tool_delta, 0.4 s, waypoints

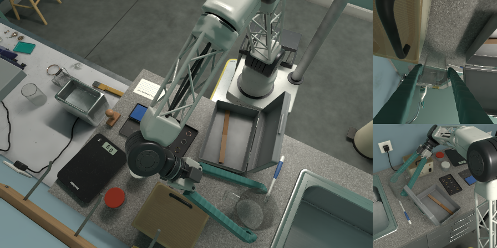R 180 856 103, 73 63 -26, 34 0 94, 120. Camera 933, -3 90 43, 100 3 0

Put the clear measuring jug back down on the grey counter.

R500500500500500499518
